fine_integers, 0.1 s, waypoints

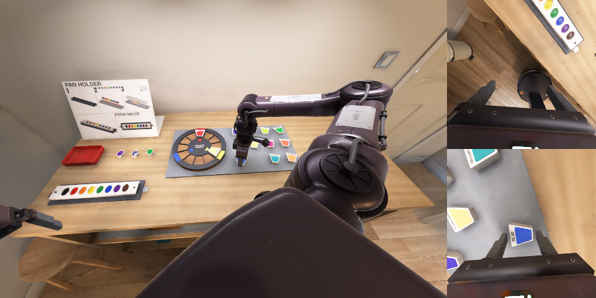R 354 -410 41, 0 0 -100, -54 84 0, 61. L 454 235 227, 0 0 -100, 0 -100 0, 110. Base. Head -44 50. Camera 110 -55 622, 46 -44 -77, -69 -72 0
35361,-41042,4148,8750,-30153,40,6102,45449,23505,22717,-31411,-5,27,11000,0,0,0,-7671,8743

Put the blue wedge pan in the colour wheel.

35322,-41023,2953,8751,-30208,-33,6102,45480,23520,22730,-31417,-5,12,11000,21,-7,9,-7655,8742
